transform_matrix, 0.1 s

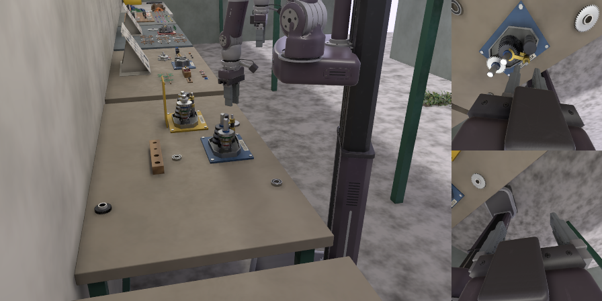R 240 -434 311, 0 0 -100, 0 -100 0, 94. L 299 -17 172, -1 1 -100, -47 -88 0, 28. Base. Camera 61 1400 648, 17 -89 -43, -98 -18 -1
right matrix: 1.000 0.001 0.002 0.240 0.001 -1.000 0.004 -0.434 0.002 -0.004 -1.000 0.311; gripper: 0.094
left matrix: 0.882 -0.470 -0.011 0.299 -0.470 -0.882 0.007 -0.017 -0.013 -0.001 -1.000 0.172; gripper: 0.028
base: 0.000 0.000 0.000

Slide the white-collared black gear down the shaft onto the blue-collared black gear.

right matrix: 1.000 0.001 0.001 0.239 0.001 -1.000 0.004 -0.434 0.002 -0.004 -1.000 0.311
left matrix: 0.883 -0.470 -0.011 0.298 -0.470 -0.883 0.008 -0.018 -0.013 -0.002 -1.000 0.172
base: 0.002 0.002 0.004
